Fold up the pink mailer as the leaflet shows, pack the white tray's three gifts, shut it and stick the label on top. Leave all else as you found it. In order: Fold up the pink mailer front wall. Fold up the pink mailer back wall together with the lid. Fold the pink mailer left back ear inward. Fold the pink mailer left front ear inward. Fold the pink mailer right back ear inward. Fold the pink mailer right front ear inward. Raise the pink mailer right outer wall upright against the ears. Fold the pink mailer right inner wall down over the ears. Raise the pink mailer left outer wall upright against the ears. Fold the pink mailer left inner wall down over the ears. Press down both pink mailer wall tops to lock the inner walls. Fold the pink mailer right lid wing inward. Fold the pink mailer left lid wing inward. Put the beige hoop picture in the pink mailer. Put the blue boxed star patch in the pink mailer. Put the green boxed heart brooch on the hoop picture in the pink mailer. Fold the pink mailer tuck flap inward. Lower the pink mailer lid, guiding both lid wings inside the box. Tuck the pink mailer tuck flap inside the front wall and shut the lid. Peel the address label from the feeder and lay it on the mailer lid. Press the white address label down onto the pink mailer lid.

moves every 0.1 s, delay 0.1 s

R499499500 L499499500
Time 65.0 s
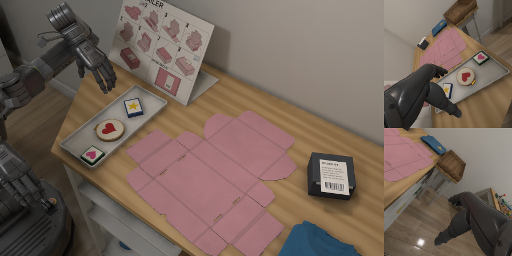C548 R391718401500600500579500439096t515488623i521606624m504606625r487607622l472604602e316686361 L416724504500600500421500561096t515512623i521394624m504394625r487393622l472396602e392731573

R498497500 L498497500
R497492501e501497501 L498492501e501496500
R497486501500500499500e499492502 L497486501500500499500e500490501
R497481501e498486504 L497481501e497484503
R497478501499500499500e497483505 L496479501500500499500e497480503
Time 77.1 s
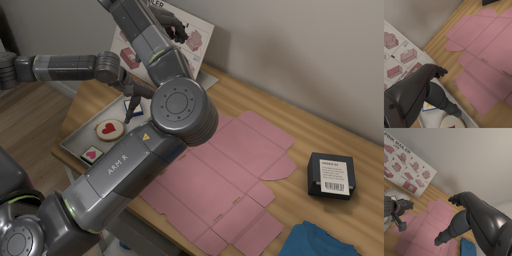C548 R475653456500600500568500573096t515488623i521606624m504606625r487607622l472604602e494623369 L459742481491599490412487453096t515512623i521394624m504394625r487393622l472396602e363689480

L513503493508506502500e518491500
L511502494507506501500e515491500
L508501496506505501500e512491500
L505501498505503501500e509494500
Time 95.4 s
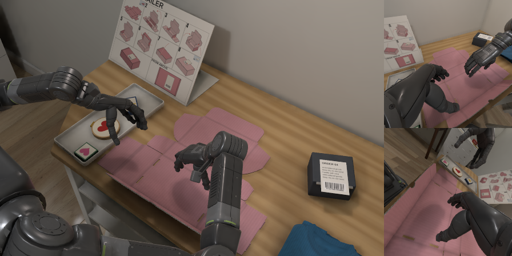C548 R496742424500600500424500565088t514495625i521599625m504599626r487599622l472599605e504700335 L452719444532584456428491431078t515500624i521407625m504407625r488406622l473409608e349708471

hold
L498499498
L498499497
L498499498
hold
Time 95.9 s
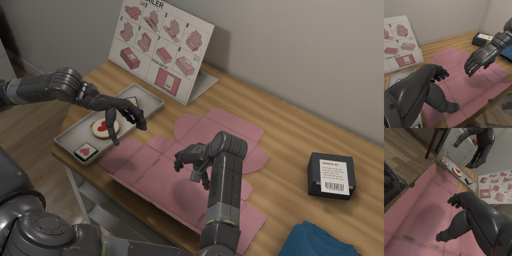C548 R496742424500600500424500565088t514495625i521599625m504599626r487599622l472599605e504700335 L452718443532584456428491431078t515500624i521407625m504407625r488406622l473409608e349708471

hold
R493499497501508500500t501502500i500496501m500498500r500498500l500501500 L498492519487497497500
R486498494502516501500t501504500i500494501m500496500r500496500l500499501 L497487538474493494500
R479497491504525501500i500495500m500496500l500498501 L500489549466490492500
R475495490505530501500t500504500m500496500r500496500l500496502 L505498548466490493500
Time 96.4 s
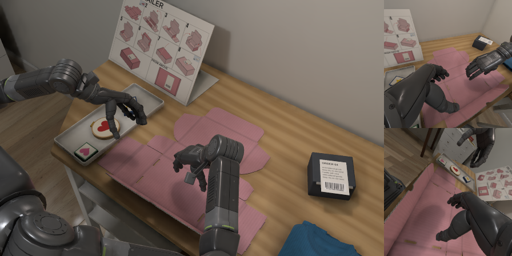C548 R492742422499600502434498575082t515498625i521594626m504596626r488596622l472599605e504702327 L451715452539571441431479430078t515500624i521407625m504407625r488406622l473409608e341707471

R473496488505532501500t500504500i500497500m500496500r500496500 L511507546466490494500
R474496489505532501500t500504500i500496500m500496500r500496500l500497501 L515513543467489496500
R473496489505533501500t500504500i500496500m500495500r500496500l500496502 L515516538467486499500
R473495489505533501500t500504500i500496500m500495500r500496500 L512515533468484502500
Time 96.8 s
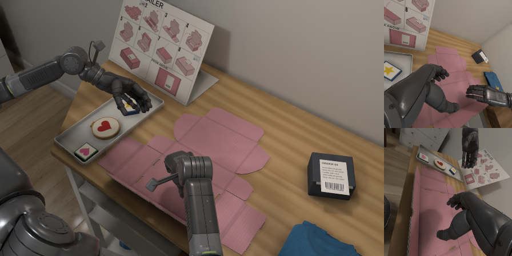C548 R481741418502600510478491597071t515504625i521589626m504591626r488590622l472594607e500705314 L457718472555530422440449438078t515500624i521407625m504407625r488406622l473409608e344711468

R472495489505533501500t500504500i500496500m500495500r500496500l500494502 L508514526470483505500
R472496490505533501500t500504500i500496500m500495500r500496500l501492501 L506512521471482507500
R473498490506533501500t500504500i500496500m500495500r500495500 L504510517472481509500
R474502491505531501500t500504500i500496500m500495500r500495500l500495500 L503509516472480509500
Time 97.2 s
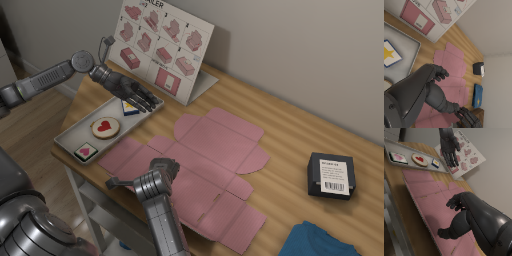C548 R471739414505599515518484597062t515508625i521585626m504585626r488586622l473586609e490717312 L461722481570505429457424451078t515500624i521407625m504407625r488406622l473409608e347714466

R478514492503524500500t500504500i500496500m500495500r500495500l500495500 L503509515473480510500
R484525494502514500500t500504500i500495500m500494500r500495500l500495500 L504509514473481510500
R491528496500506500500t500504500i500495500m500494500r500495500l500495500 L504508514473481510500
R495522498t500504500i500495500m500494500r500495500l500495500 L504508514473481510500
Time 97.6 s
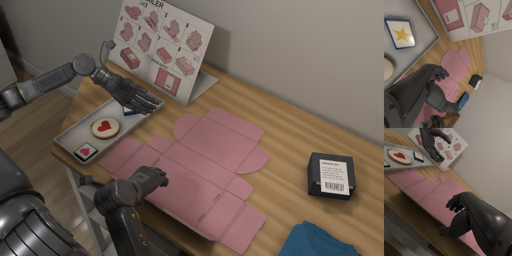C548 R463746411509598518545480587051t515512625i521579626m504578626r488580622l473580609e477727311 L462725488587493451479405476078t515500624i521407625m504407625r488406622l473409608e348715465

R498512499t500504500i500495500m500494500r500495500l500495500 L504506511477484508500
Rt500504500i500495500m500494500r500494500l500495500 L503504508483488506500
Rt500504500i500494500m500494500r500494500l500495500 L501502504491494503500
Rt500505500i500494500m500494500r500494500l500495500
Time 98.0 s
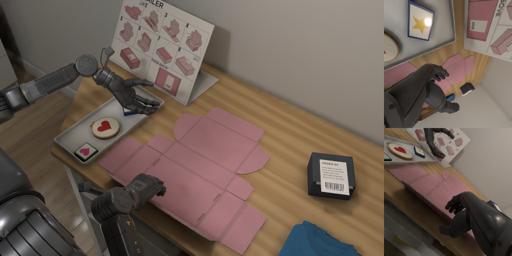C548 R462750411509598517545481587040t515517625i521573626m504571626r488573622l473573609e476728310 L464727493596491473491400502078t515500624i521407625m504407625r488406622l473409608e349715465

Rt500505500i500494500m500494500r500494500l500495500
Rt500505500i500494500m500494500r500494500l500495500
Rt500505500i500494500m500494500r500494500l500495500
Rt500506500i500494500m500494500r500494500l500495500
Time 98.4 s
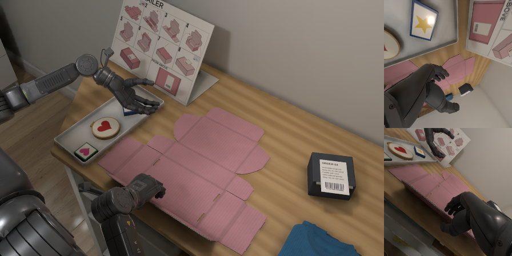C548 R462750411509598517545481587025t515524625i521564626m504562626r488564622l472566609e476728310 L464728493596490473491400503078t515500624i521407625m504407625r488406622l473409608e349715465

Rt500506500i500494500m500494500r500494500l500495500
Rt500506500i500494500m500494500r500494500l500495500 L500499500
Rt500506500i500494500m500494500r500494500l500495500
Rt500506500i500493500m500494500r500494499l500495500
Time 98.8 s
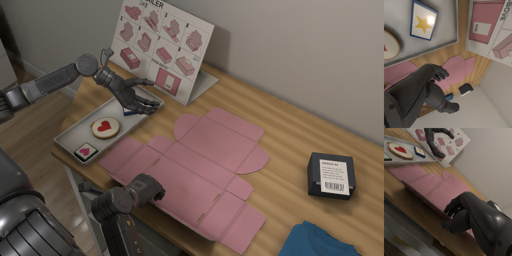C548 R462750411509598517545481587012t515530625i521558626m504556626r488557622l472560609e476728310 L464728493596491473491400503078t515500624i521407625m504407625r488406622l473409608e349715465

Rt500506499i500493499m500496499r500494499l500495500
Rt500506500l500495500
Rt500506498i500495498m500497498r500496500l500494500
R501499499t502519493i499489496m500494497r500496500l500494500
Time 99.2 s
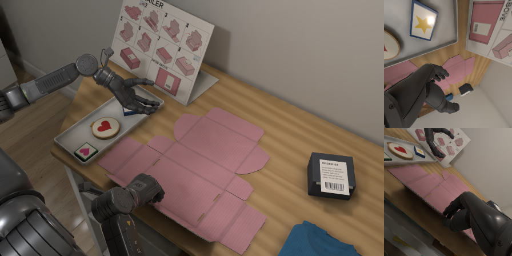C548 R462750411509598517545481587002t515535625i521553626m504551625r488550621l472553609e476728310 L464728493596491473491400503078t515500624i521407625m504407625r488406622l473409608e349715465

R504500498500502500500t503530485i499483492m501491495
R507501498500503500500t504532484i498480491m501490495
R506502498500503500500i500480490r501496498
Ri501481491r501495498
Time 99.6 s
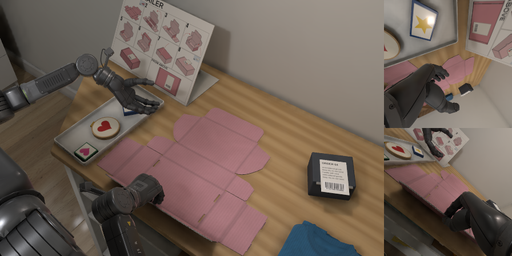C548 R464750411510598518548480586000t517538624i521551625m505550625r487548622l472549609e476728309 L464728493596490473491400503078t515500624i521407625m504407625r488406622l473409608e349715465

hold
Rt502531484i498482491
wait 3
L503499500
hold
hold
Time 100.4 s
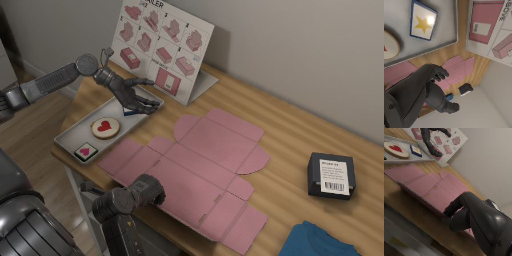C548 R464750411510598518548480585000t517538624i521551625m505550625r488547621l472549609e476728309 L464728493596490473491400503078t515500624i521407625m504407625r488406622l473409608e350715465

hold
R503496498500500503500r501495497e507495500
R506489498500500505500
R508480498501499508500
R508474498502499510500 L500500499
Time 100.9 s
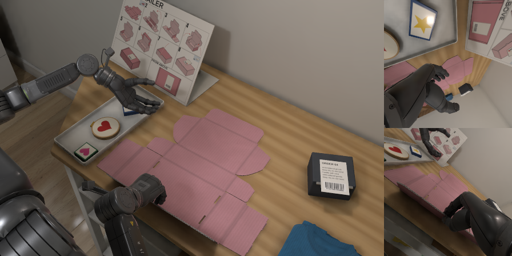C548 R466746410504598518548482586000t517538624i521551625m505550625r487547621l472549609e479725309 L465728493596491473491400503078t515500624i521407625m504407625r488406622l473409608e350715465

R508471498502499511500 L498506499
R507472498502499510500 L496513498499499498500
R507473498502498510500 L494521497499499497500
R508473498503498511500t501531485m500492496 L495526495499500495500
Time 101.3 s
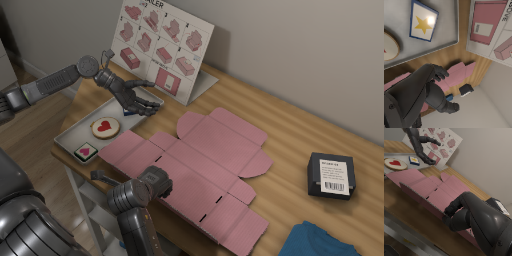C548 R468737410491598520549486586000t517538623i521551625m505549625r488547621l472549609e486720308 L464731493596489474489401503078t515500624i521407625m504407625r488406622l473409608e349717463

R507477498502499509500 L505523491499501493500
R504483498501500506500 L516517487499503490500
R502491499501500504500 L523511484499504489500
L524509485499504489500
